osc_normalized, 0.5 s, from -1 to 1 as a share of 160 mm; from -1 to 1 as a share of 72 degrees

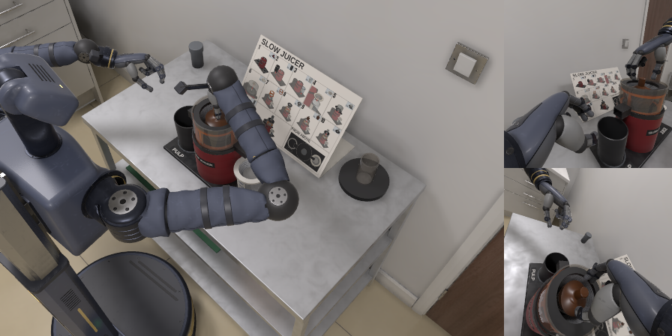R 487 -119 290, 2 1 -100, 68 73 2, 54, tips 15 13 125, 24 82 126, 6 82 126, -10 40 66, -21 40 59. L 483 134 231, 3 -69 -72, -88 32 -35, 28, tips 15 -25 124, 24 -68 126, 6 -68 125, -10 -40 66, -22 -39 60. Base. Camera -186 -764 1245, 47 36 -80, 62 -79 1

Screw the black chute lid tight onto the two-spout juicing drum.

[0.295, -0.484, 0.078, 0.000, -0.001, -0.172, -0.77, 0.000, -0.033, 0.000, 0.000, 0.030, 0.001, 0.000, 0.038, 0.001, 0.000, 0.000, 0.000, 0.000, 0.000, 0.000, 0.000, 0.000, 0.000, 0.000, 0.000, 0.000, 0.42, 0.000, 0.000, 0.000, 0.000, 0.000, 0.000, 0.000, 0.000, 0.000, 0.000, 0.000, 0.000, 0.000, 0.000, 0.000, 0.000, 0.000, 0.000]
